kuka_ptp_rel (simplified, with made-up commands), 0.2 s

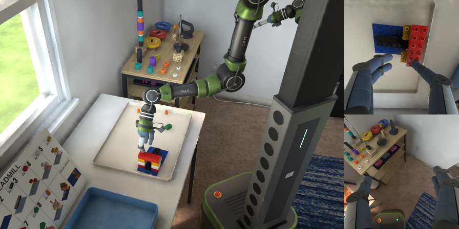R joints 25 -10 126 55 -92 62, 512 -272 362, 72 1 -69, 1 -100 0, 126, tips 0 -75 146, 12 74 147, -12 74 147. L joints 76 -2 89 -36 -68 -112, 118 624 112, 0 0 -100, -71 70 0, 40, tips 0 29 146, 12 -27 147, -12 -28 146. Torso joints 829. Base. Camera -880 1024 1166, 69 -36 -63, -44 -90 4

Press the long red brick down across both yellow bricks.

R: PTP_REL {A1 -0.05, A2 0.00, A3 0.00, A4 -0.03, A5 0.03, A6 0.03}
L: PTP_REL {A1 -0.16, A2 0.62, A3 -2.50, A4 -0.53, A5 1.40, A6 1.36}
L: GRIP(39.2)
